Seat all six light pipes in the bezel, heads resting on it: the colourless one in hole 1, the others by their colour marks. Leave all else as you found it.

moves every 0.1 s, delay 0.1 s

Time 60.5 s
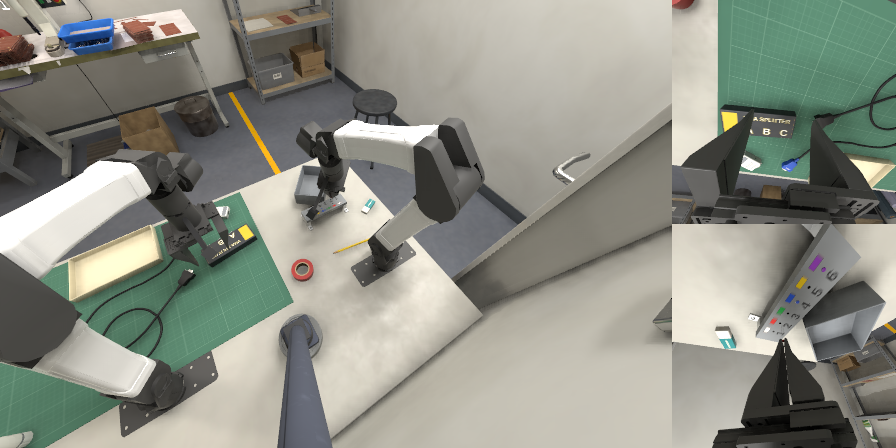C557 R497639367505588548404492525003 L425633313500600498414499449075

R501505500499498497500
R501505500498499497500
R501505500
R500504500499499498500
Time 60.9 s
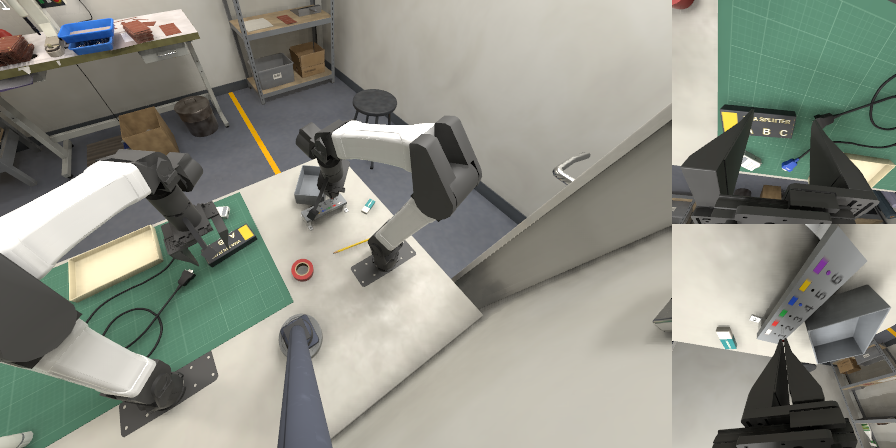C557 R497641367507588546403495524003 L425633313500600498414499449075

R500504500499499498500
R501504500499500498500
R501502500
hold
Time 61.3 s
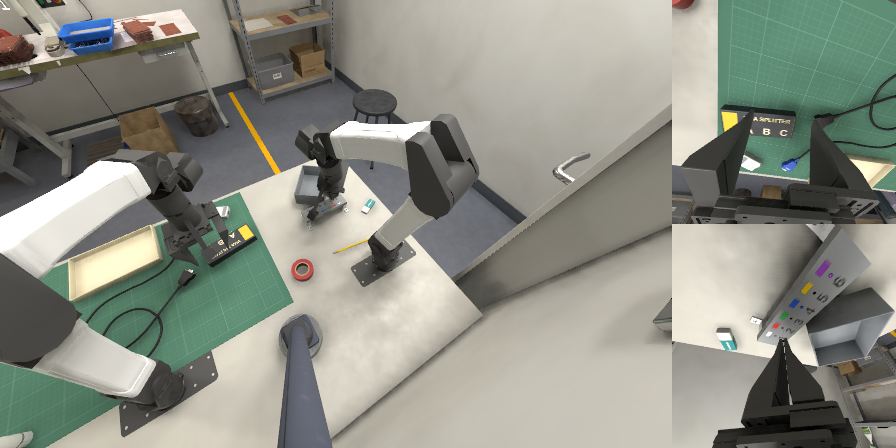C557 R497641367508589546403496524003 L425633313500600498414499449075

hold
R500501499500500500500
R499501499501500501500
R499505499
R500510498
R501514498
R501515498
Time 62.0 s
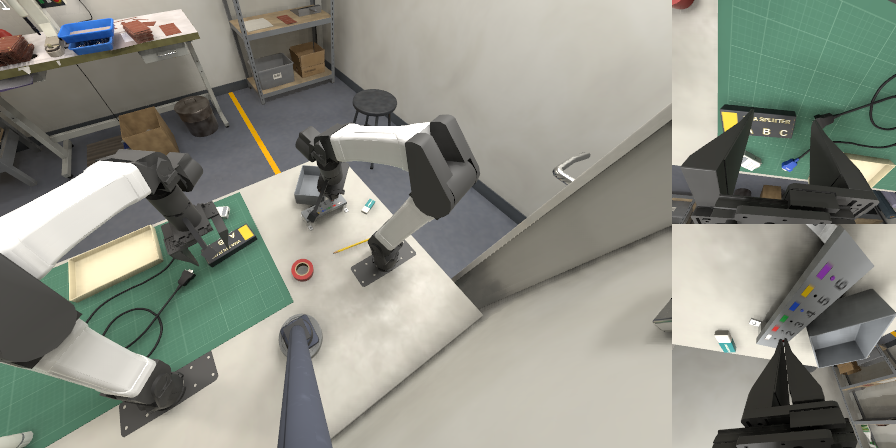C557 R497644367507588547403495524003 L425633313500600498414499449075

R501512498499500499500
R500509498
hold
hold
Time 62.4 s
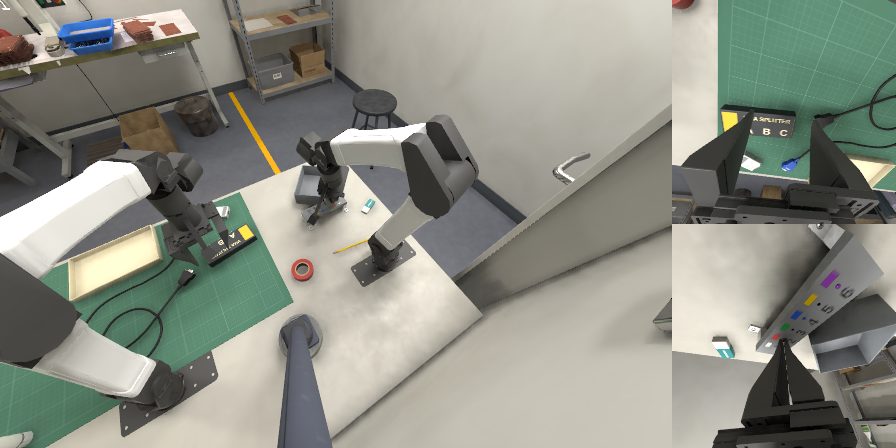C557 R497646367507588547403495524003 L425633313500600498414499449075

R501505498499501499509
hold
hold
R502506498498500499500
hold
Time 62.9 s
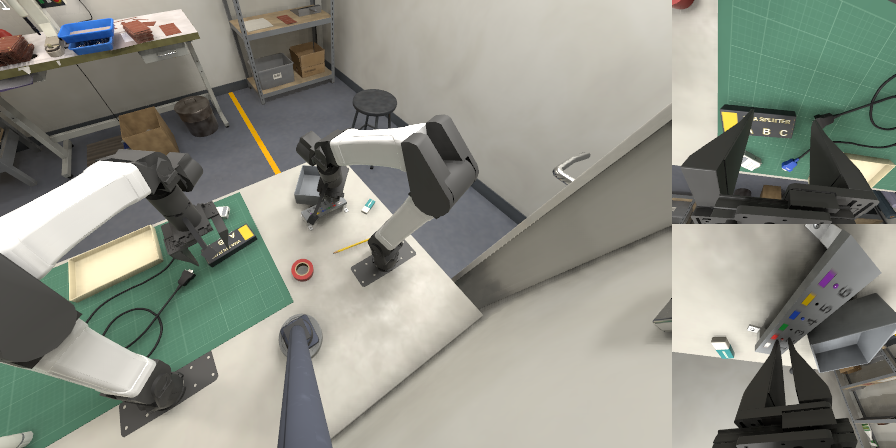C557 R497646367507588547403494524012 L425633312500600498414499449075

hold
R500497499500500500500
R500489501501500501500
R500483502501500501500
R497480503501498500500
R496483505498492497500
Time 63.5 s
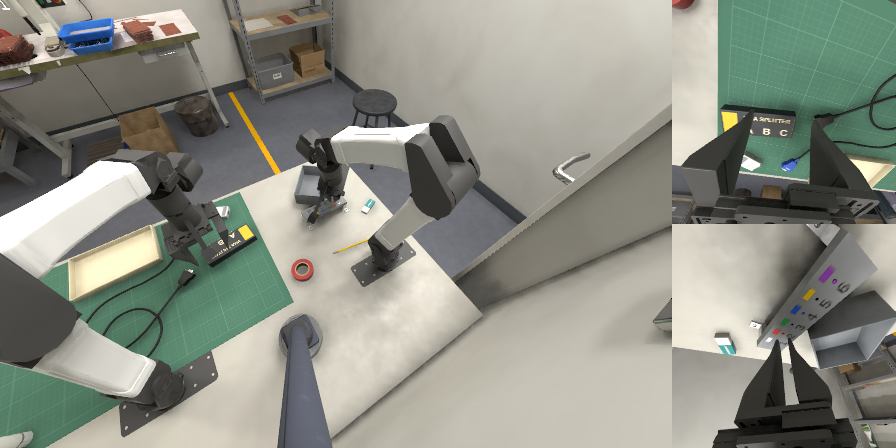C557 R497642367507588547403495524012 L425633312500600498414499449075

R497488506495485493500
R496495507492474489500
R495499508489464486500
R493501510488458485500
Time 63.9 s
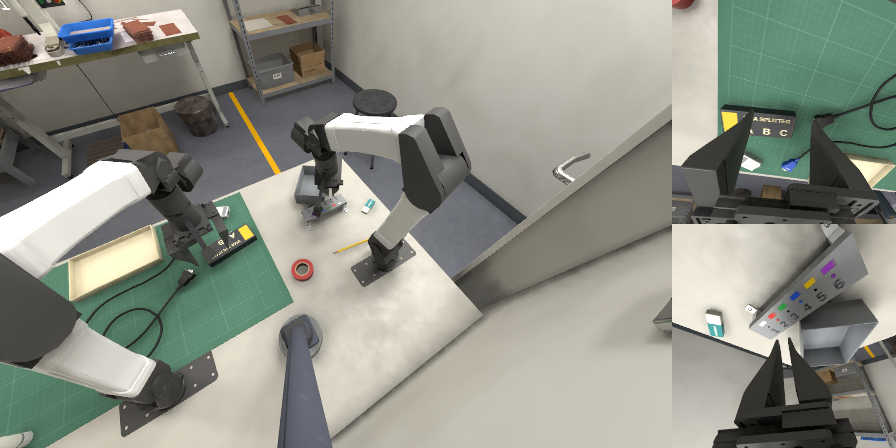C557 R496639370504591541401508491012 L425633313500600498414499449075

R491500510488456485500
R491500509488454486500
R491500508489453488500
R491500507489453490500
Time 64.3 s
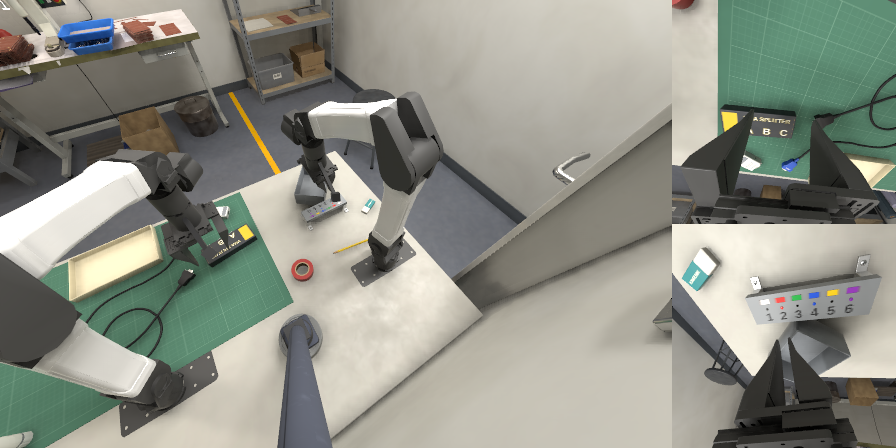C557 R492639374500596528428519434012 L425633312500600498414499449075

R492500506490453492500
R493501508490453493500
R494501509491455495500
R492503510492460497500
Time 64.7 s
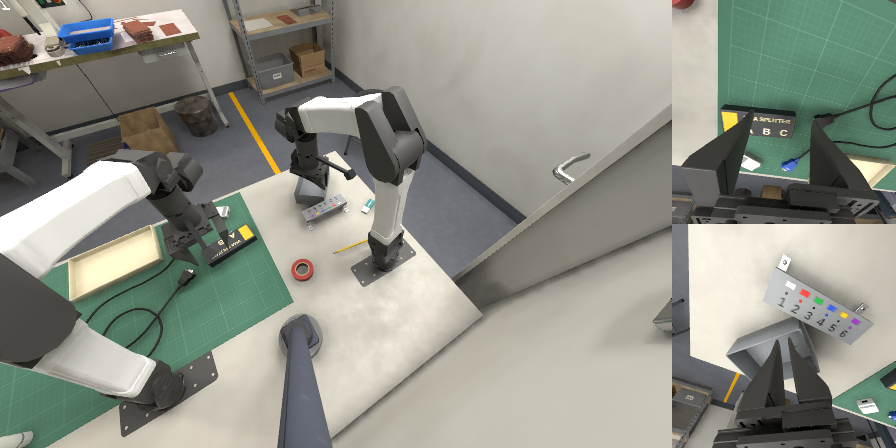C557 R490640377496599514482513402012 L425633312500600498414499449075

R492504510494468498500
R493506509496480499500
R494505507498489500500
R497504504
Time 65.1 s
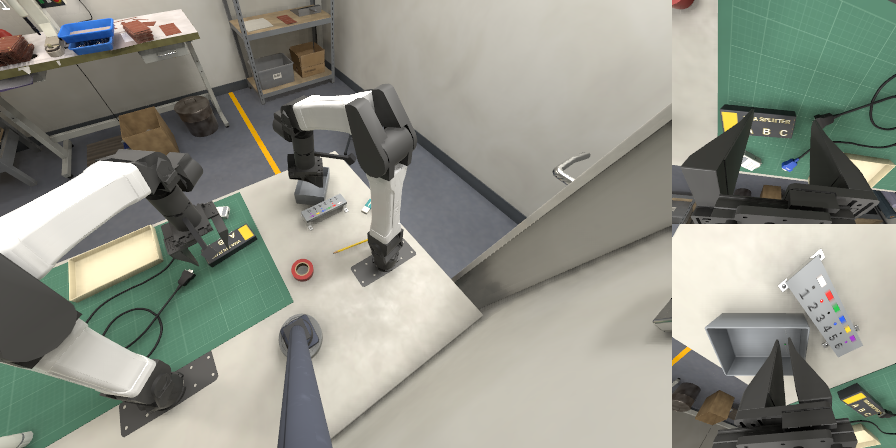C557 R487641380494600507514508401012 L425633312500600498414499449075

hold
hold
R498501502
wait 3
R498506500
R497512498499500500500
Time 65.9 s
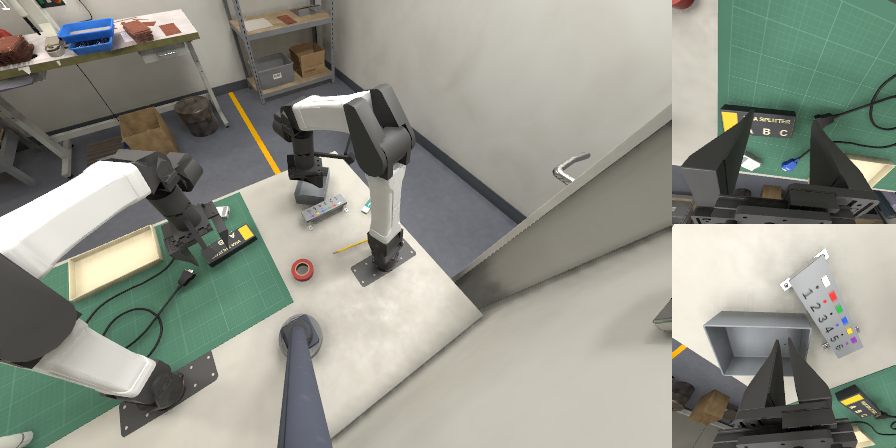C557 R486642380493600507515508402012 L425633312500600498414499449075

R498524497
R498532496
R499534495
R500530496499500499500
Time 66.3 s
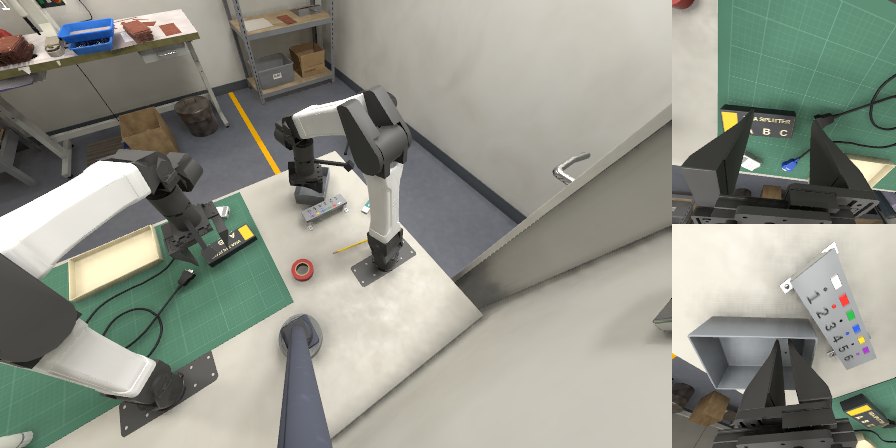C557 R486651380493600507515508401012 L425633312500600498414499449075

R501523497
R501516498
hold
hold
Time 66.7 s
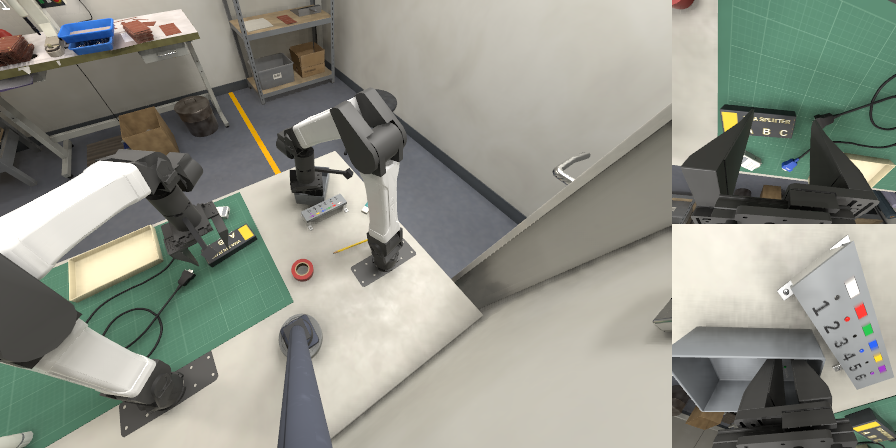C557 R486656379493600507515508401012 L425633313500600498414499449075

R500507498499500499497
hold
R501507498499500499497
hold
hold
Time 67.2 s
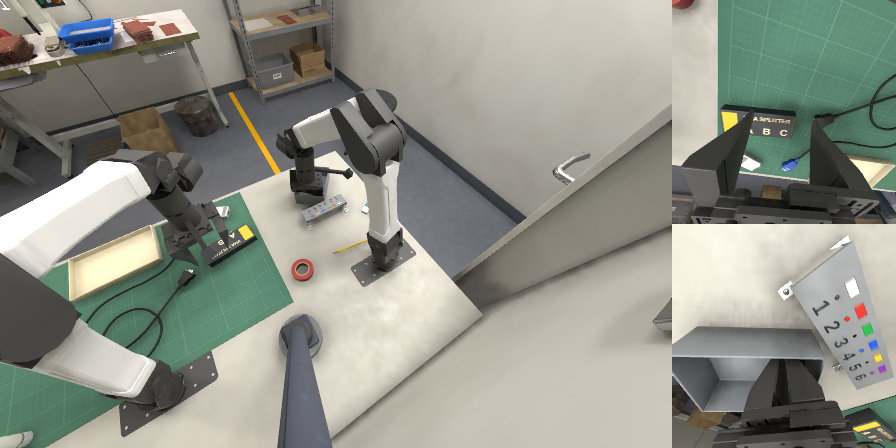C557 R486656379493600507515508401003 L425633312500600498414499449075

hold
R500492499500500500500
R500477499501500501500
R499461500501501502500
R497451501502504503500
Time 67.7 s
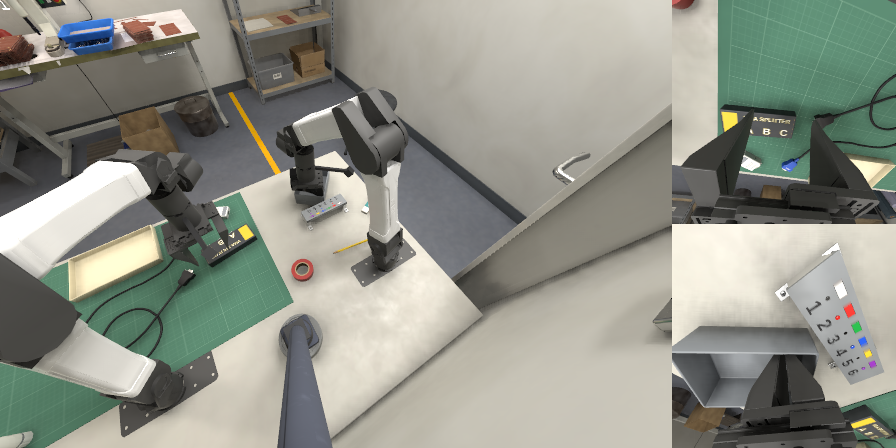C557 R487650379495600506515506401003 L425633312500600498414499449075

R499459489501514503500
R505473474500526502500
R509489461499536503500
R512498455499543504500
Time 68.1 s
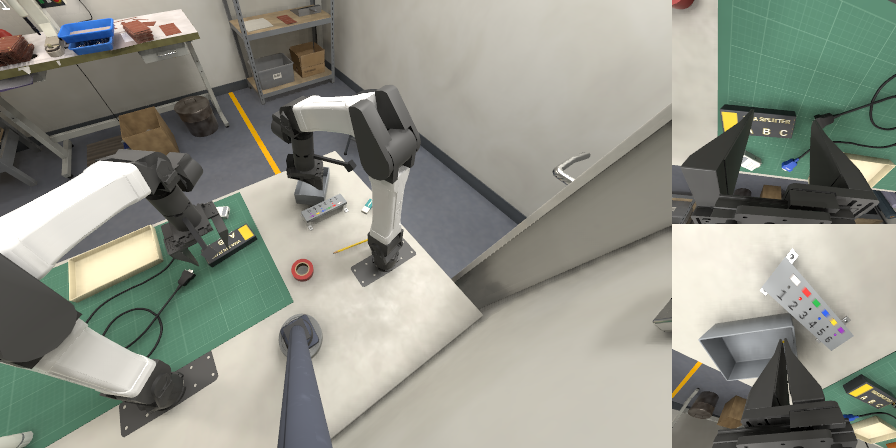C557 R488639371493599508484507401003 L425633313500600498414499449075

R513502451499547504500
R511503453499546504500
R508507458500542504500
R506513467500535504500
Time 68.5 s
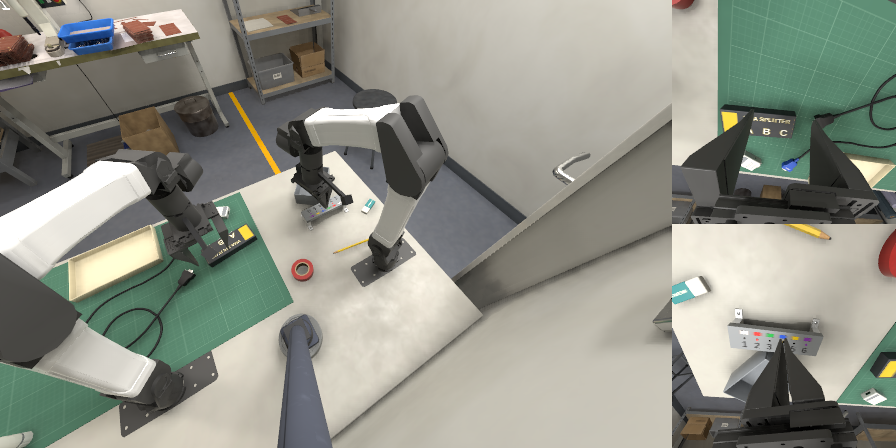C557 R492640352494599509429502429003 L425633312500600498414499449075

R503523481500523502500
R502529495499511500500
R499528504
R498523507
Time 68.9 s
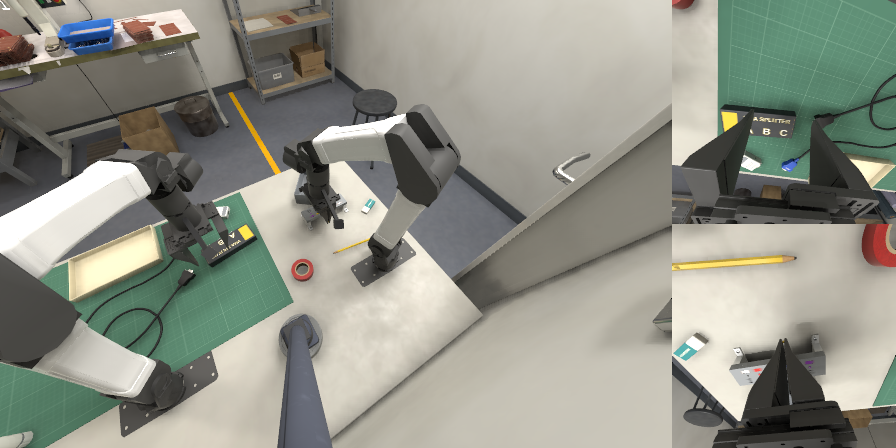C557 R493650348494599510416500445003 L425633312500600498414499449075

R496512509501500500500
R495500510501500500500
R493490509503500502500
R490485508507500504500
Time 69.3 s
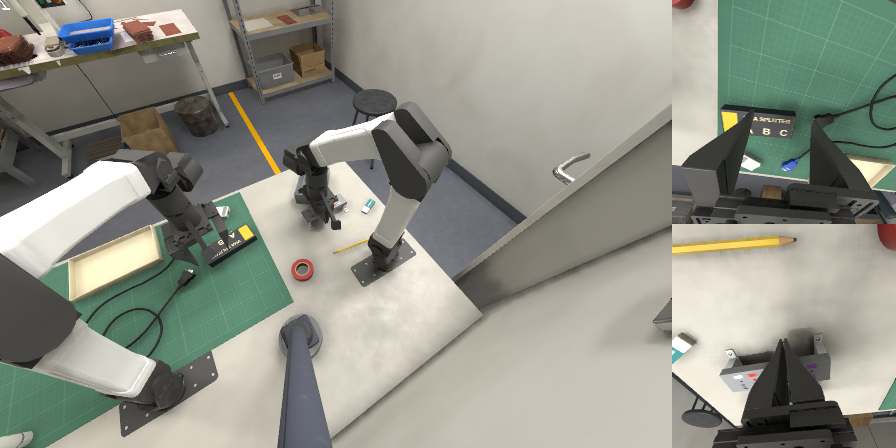C557 R491651351493599511416501446003 L425633312500600498414499449075

R491484508512500508500
R492483509516500511500
R493485508518501513500
R493489506516501512500
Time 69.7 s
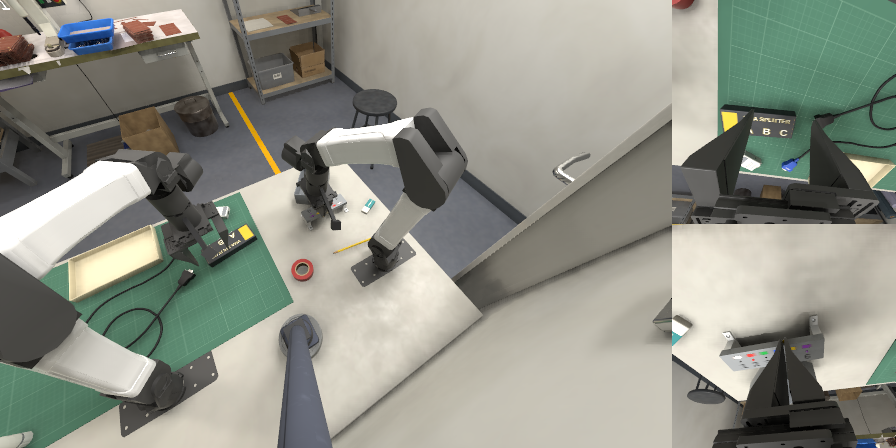C557 R488645354482594529416501446004 L425633312500600498414499449075

R495493504512501509500
R496496504508501506500
hold
hold
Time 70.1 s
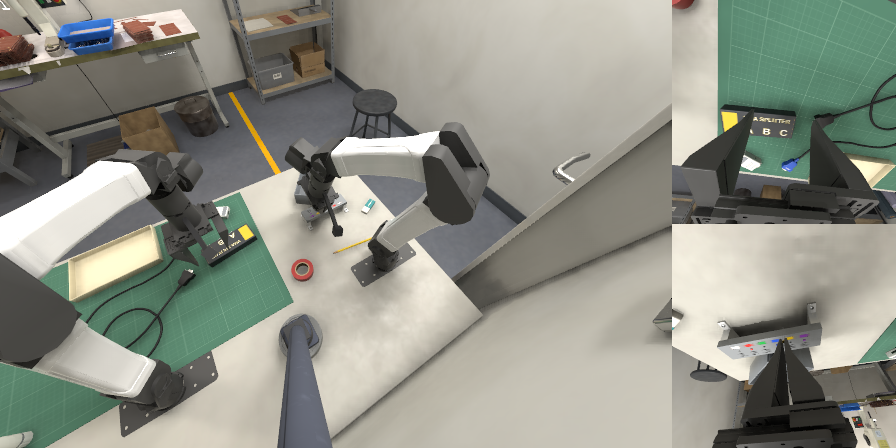C557 R487643355476589539415501447003 L425633312500600498414499449075

hold
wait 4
R499495499501500502497
R500491498
R501486497
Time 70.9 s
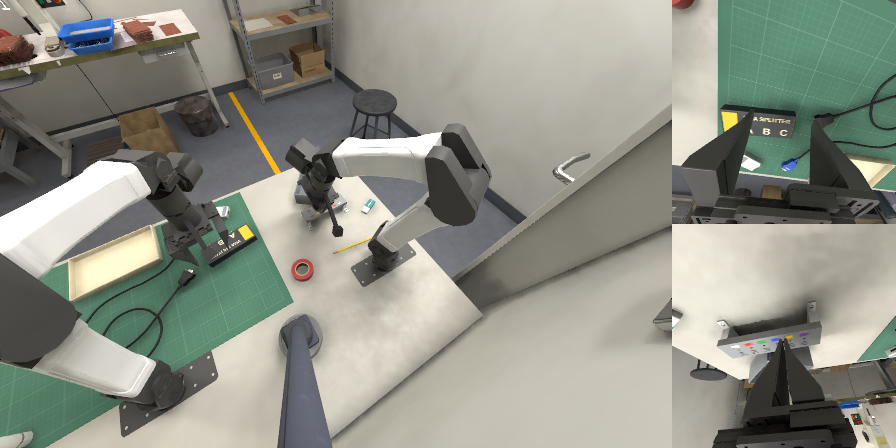C557 R488642354475589539415500447003 L425633312500600498414499449075

R500482498500502501507
R495483503499508501500
R492488508498516501500
R489498512497523501500
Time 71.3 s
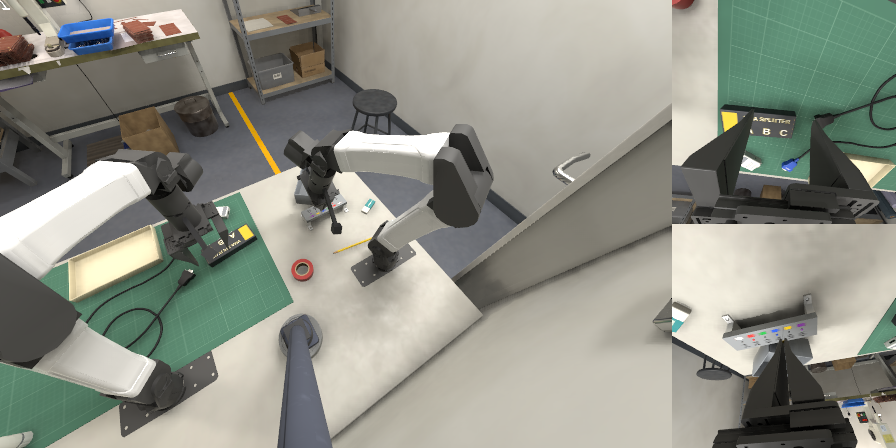C557 R487637355479589540410498456003 L425633312500600498414499449075

R489504513497525501500
R492506510498520500500
R496503506499512500500
hold
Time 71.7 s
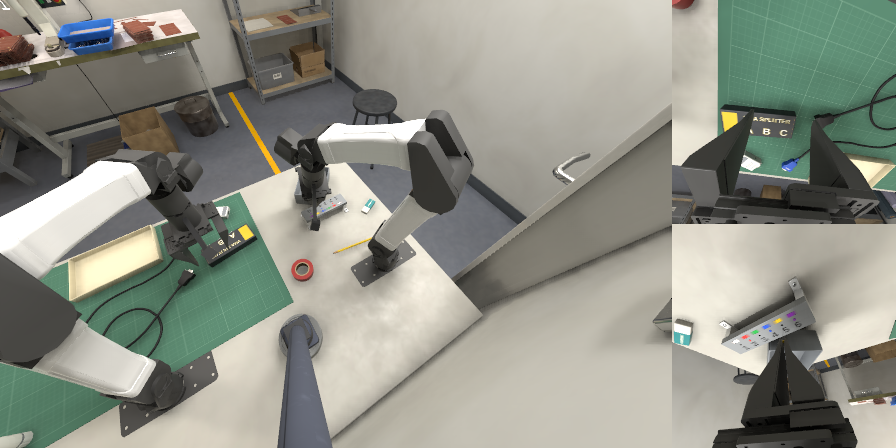C557 R483639358488590541402496479003 L425633312500600498414499449075

hold
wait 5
R501499503
R502499503500500499500
R502499503
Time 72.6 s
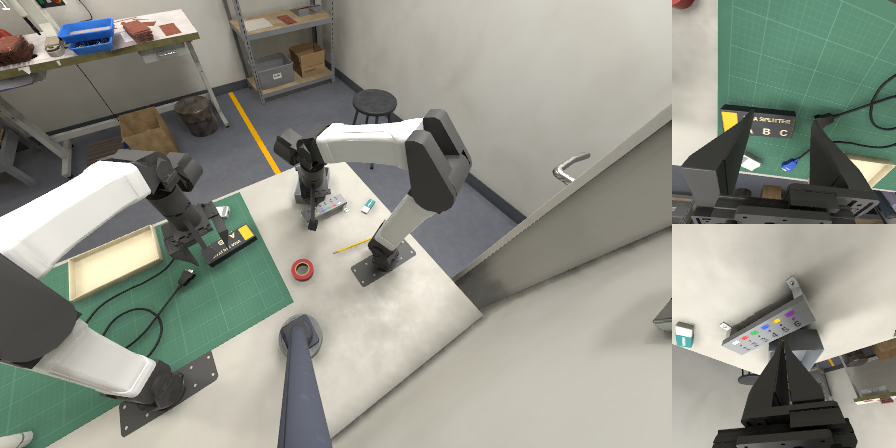C557 R483639359488590541402496480003 L425633312500600498414499449075

R502499502
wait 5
R499499499
R497499498499500500500
R497499499
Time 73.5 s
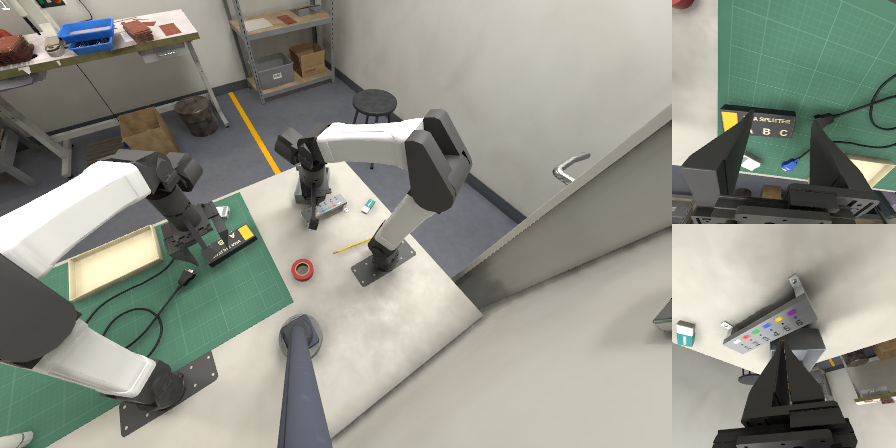C557 R484639359488590541402496480003 L425633312500600498414499449075

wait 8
R498499499
R498499498500499500500
R497499498
hold
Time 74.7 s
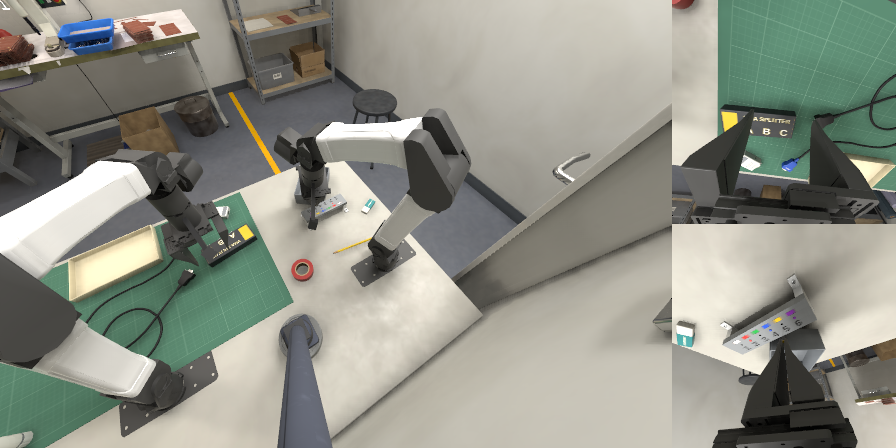C557 R483639358488590541402496480003 L425633312500600498414499449075

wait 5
R500500500500499499500
R500501500500498498500
R500502500499498498500
R501503500499499498500
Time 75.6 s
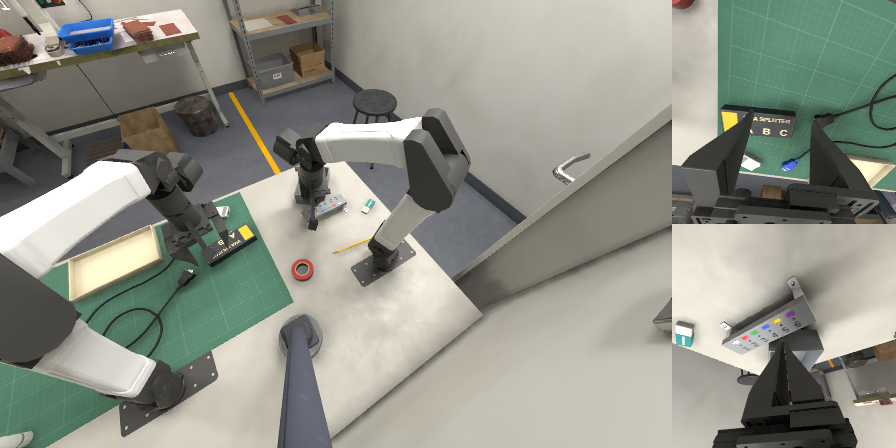C557 R483640358488591540402497478003 L425633312500600498414499449075

R500502500499499498500
R500502500
R500503499499499498500
R500504499499500498500
